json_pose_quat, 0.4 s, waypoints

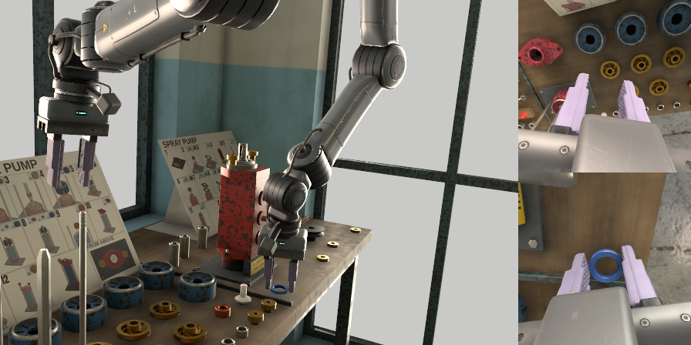R 104 -139 29, 10 -14 -99, -82 -58 0, 39. L 200 277 277, 6 7 -100, -7 -99 -7, 36. Base. Camera -564 612 452, 70 -69 -18, -70 -72 7
{"right": {"position": [0.104, -0.139, 0.029], "rotation": [0.040, 0.885, -0.458, 0.074], "gripper": 0.039}, "left": {"position": [0.200, 0.277, 0.277], "rotation": [0.037, -0.998, 0.035, -0.026], "gripper": 0.036}, "base": [0.000, 0.000, 0.000]}

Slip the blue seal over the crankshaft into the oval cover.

{"right": {"position": [0.122, -0.142, 0.185], "rotation": [0.040, 0.882, -0.462, 0.080], "gripper": 0.033}, "left": {"position": [0.200, 0.275, 0.276]}}
